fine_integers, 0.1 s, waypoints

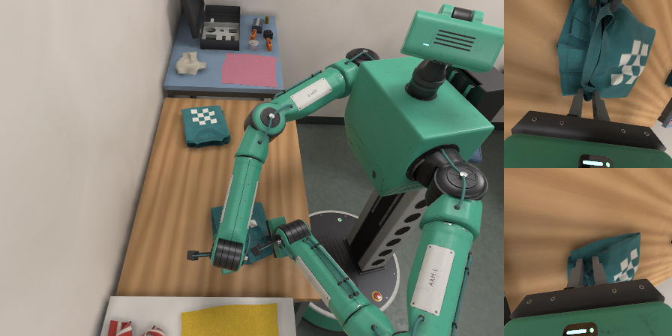R 597 110 39, -6 -48 -87, 4 -88 48, 18. L 452 99 41, 10 -48 -87, 4 -87 48, 18. Base. Camera 684 582 999, -20 -62 -76, -97 25 5
59728,11008,3926,26360,355,-946,1788,45164,9914,4070,26350,900,1144,1826,0,0,0

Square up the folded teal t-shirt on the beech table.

59778,11201,3926,26423,390,-921,1788,45214,10107,4070,26401,885,1200,1826,-50,-40,-3
